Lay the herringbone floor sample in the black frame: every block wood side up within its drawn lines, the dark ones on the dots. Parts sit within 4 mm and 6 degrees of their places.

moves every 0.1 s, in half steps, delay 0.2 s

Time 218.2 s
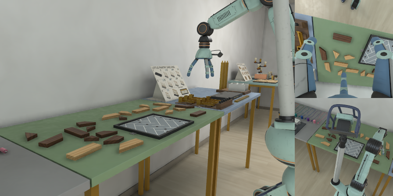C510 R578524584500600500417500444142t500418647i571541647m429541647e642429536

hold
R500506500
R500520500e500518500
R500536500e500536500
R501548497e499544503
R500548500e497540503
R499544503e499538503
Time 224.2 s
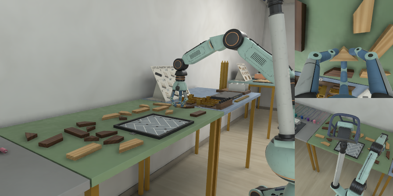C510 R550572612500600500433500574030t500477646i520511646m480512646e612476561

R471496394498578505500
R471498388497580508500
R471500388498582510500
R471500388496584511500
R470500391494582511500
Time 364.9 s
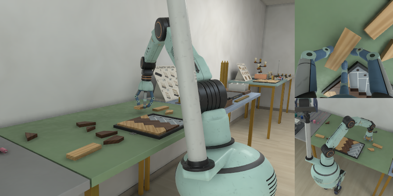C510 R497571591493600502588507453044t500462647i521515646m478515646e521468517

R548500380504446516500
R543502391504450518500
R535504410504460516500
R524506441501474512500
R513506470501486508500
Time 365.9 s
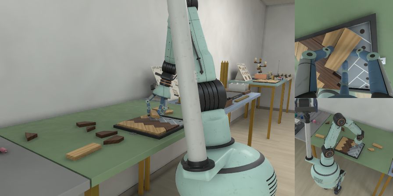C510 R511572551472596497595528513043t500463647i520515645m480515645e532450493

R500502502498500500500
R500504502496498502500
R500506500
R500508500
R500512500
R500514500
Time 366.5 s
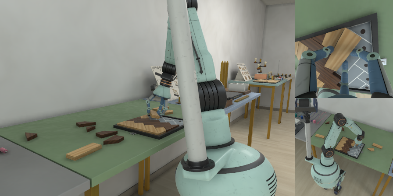C510 R511573551471596495595529513043t500463647i520515645m480515645e532451494

R500514500
R500512500
R500508500
R500506500
R500502498
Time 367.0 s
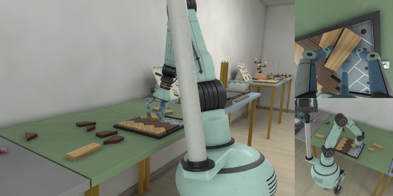C510 R511576551471596495595529513043t500463647i520515645m480515645e531452497

R498500496
R498500496
R498500496t500508498i497495498m503495498
Rt500503500i499498500m501498500
Rt500499500i501501500m499501500
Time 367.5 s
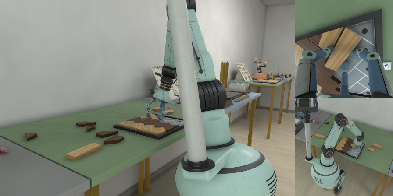C510 R511577551471596495595529514043t500463647i520515645m480515645e531452497

Rt500497500i503502500m497502500
Rt500495500i505502500m495502500
Rt500493499i514505501m486505501
Rt500497500
Rt500501499i510503501m490503501
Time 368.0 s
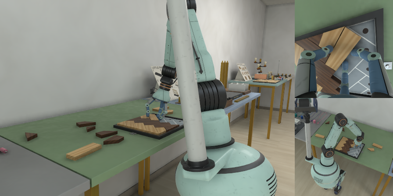C510 R511577550471596495595529514049t500459647i522517645m478517645e531452497

Rt500503500i507502501m493502501
R498498500i506501502m494501502
R496494500i506502501m494501501
R494496499t500501500i504501501
R494498499i500500501m501500500
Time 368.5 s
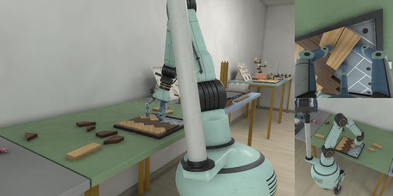C510 R510577551471596495595529513066t500458647i535520646m465521646e531452496

Ri498499500
hold
hold
hold
R502490500t500498500i501501500m499501500
R506480501
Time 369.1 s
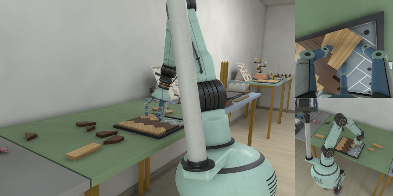C510 R509576550471596495595529514067t500459647i536521647m464521647e531452496

R505474506500502498500
R504472516499506494500
R506482542499514488500
R512492573498526482500
R519500603498536478500
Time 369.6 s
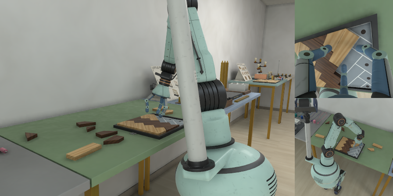C510 R510571552473596495595527511070t500457647i537521647m463522647e531450493

R523502620497544476500
R524500628500548478500
R524500634502548480500
R524502630503548488500
R526506628503548494500
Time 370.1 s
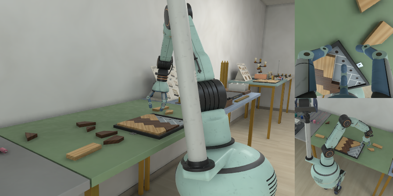C510 R516570580491600499597508477070t500457647i537521647m463522647e529459509

R527512618504544498500
R520518596502536502500
R513518565502524502500
R506516534502512502500
R501510512
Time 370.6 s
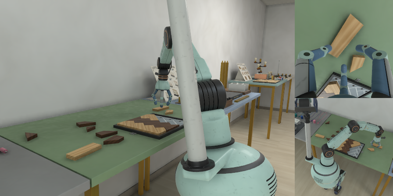C510 R523572612498600501580502440070t500457647i537521647m463522647e531479531

hold
R500500500
hold
hold
R500504500
R502508500502500500500
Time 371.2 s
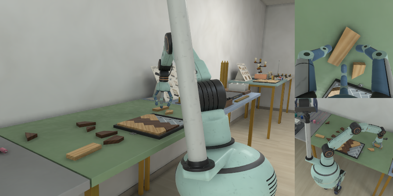C510 R524574617497600502577503436070t500457647i537521647m463522647e532483534

R502514500
R502516500
R500516500
R500514500i499500500m501499500
R500508500t500504499i495497499m505497499
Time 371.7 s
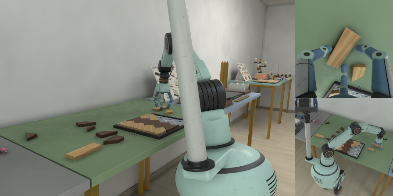C510 R524577617497600503577504436070t500457647i537521647m463522647e532484534

R500504500t500505500i496497500m504497500
Ri496497500m504497500
Rt500504500i496498500m504498500
Rt500504500i496498500m504498500
R500500500t500505500i496498500m504498500
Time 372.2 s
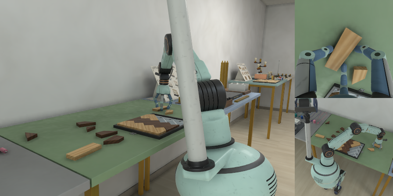C510 R524579617497600503577504436061t500461646i533519647m467519647e532484535

Rt500499500i496497500m504497500
Ri500499500m504497500
Ri501500500m504497500
Rt500502500i499499500m501499500
Rt500506499i494496498m504497498
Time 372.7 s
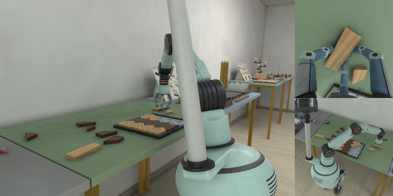C510 R524579617497600503577504436055t500461647i529517647m472517647e532484535

Rt500510498i489493497m508495497
Rt500511497i489493496m509493496
R500498500i493494497
R500490500t500512497i495493498m505493498
R500478498t500510498i494493498m506494498
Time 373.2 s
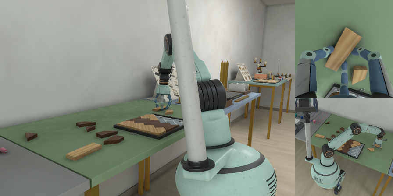C510 R524579617497600503577504436046t500463646i523516645m477516645e532484535

R499470494500498498500
R500464484500494498500
R500472460500486498500
R499482432498478498500
R498492404498470498500
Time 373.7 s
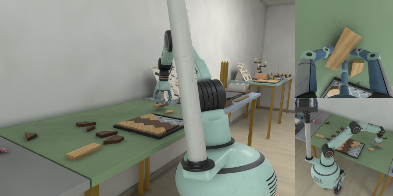C510 R524572614498600503579503439043t500462647i521515645m479515645e532481532

R498496386498464500500
R497498380496462502500
R499500379497460506500
R501500379497460512500
R501500377498460516500
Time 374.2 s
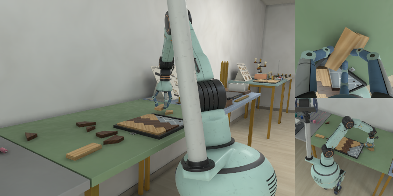C510 R523571585497600501594503466043t500462647i521515645m480515645e531463514

R501500377500460518500
R499500381500462520500
R499502396502466520500
R501504417502472516500
R502506445499482512500
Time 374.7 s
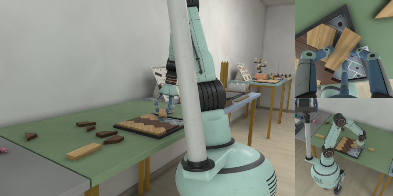C510 R523571552481598498598519502043t500462647i520515645m480515645e533450493

R499504472499492508500
R499502492498498504500
hold
hold
Rm503493498
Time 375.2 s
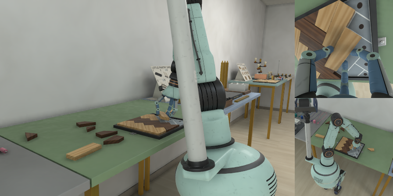C510 R523572542473596497595527513043t500462647i520515645m480515645e534447486

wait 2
R500502500500500502500m505494498
R502504500
R502506500500498502500
R502510500498498502500
R502512500
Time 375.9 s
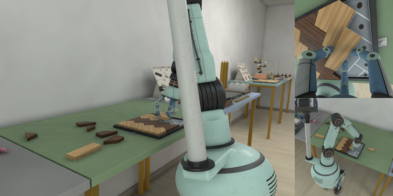C510 R523573542472596497595528513043t500462647i520515645m480515645e534447487

R500514500
R500514500
R500512500
R500508500
R500504500
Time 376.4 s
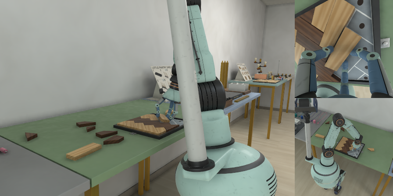C510 R523576542471596496595529514043t500462647i520515645m481515645e534449491

R498502498
hold
R498500496
R498500496t500508498i497496498m502495498
Rt500503500i499499500m501498500
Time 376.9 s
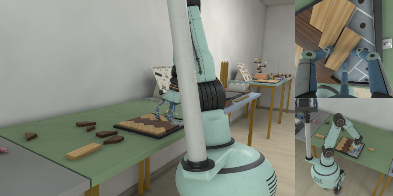C510 R523577542471596496595529514043t500462647i520515645m481515645e534449492

Rt500499500i501500500m499501500
Rt500497500i503501500m497502500
Rt500495500i505502500m495502500
Rt500490500i516507501m483507501
Rt500494499i515506501m485505501
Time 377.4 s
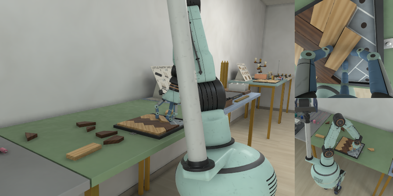C510 R522577541471596496595529514047t500460647i522516645m479517645e534449491

Rt500500499
Rt500504500i508503501m492503501
R498498500i506502501m494502501
R496494498m494502501
R494496499i503501501
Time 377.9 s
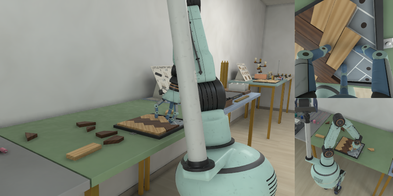C510 R522577541471596496595529514068t500455646i535521646m465521646e534449491

R492498499i499500500m501500500
Ri498499500
hold
hold
hold
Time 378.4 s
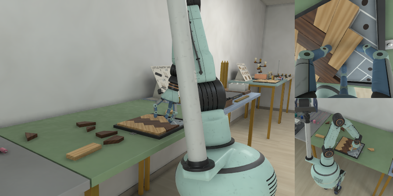C510 R521576541471596496595529514072t500457647i538522647m462522647e534448490

E493500
E472501
E442502
E409503
E380503
E362504
E354504
